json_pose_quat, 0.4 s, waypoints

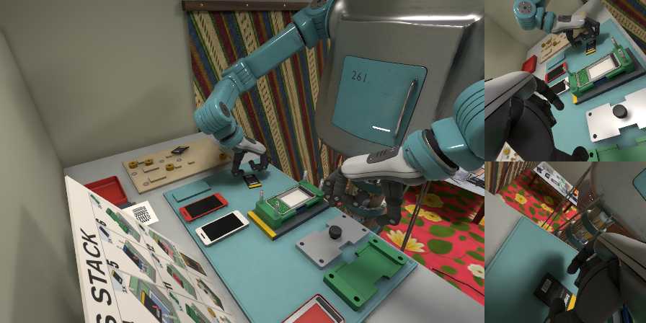R 380 -163 31, 0 1 -100, -97 26 0, 25, tips 16 19 106, 16 74 107, 6 44 74. L 415 172 152, 0 0 -100, -33 94 0, 40, tips 16 -9 116, 15 -85 117, 6 -43 74. Base. Camera 752 323 443, -49 -70 -52, -82 57 0
{"right": {"position": [0.380, -0.163, 0.031], "rotation": [0.002, -0.608, 0.794, 0.002], "gripper": 0.025, "thumb": [0.016, 0.019, 0.106], "index": [0.016, 0.074, 0.107], "middle": [0.006, 0.044, 0.074]}, "left": {"position": [0.415, 0.172, 0.152], "rotation": [0.000, 0.170, -0.986, -0.001], "gripper": 0.040, "thumb": [0.016, -0.009, 0.116], "index": [0.015, -0.085, 0.117], "middle": [0.006, -0.043, 0.074]}, "base": [0.000, 0.000, 0.000]}

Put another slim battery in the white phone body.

{"right": {"position": [0.380, -0.163, 0.005], "rotation": [0.000, -0.604, 0.797, -0.002], "gripper": 0.026, "thumb": [0.016, 0.018, 0.106]}, "left": {"index": [0.015, -0.084, 0.117]}}
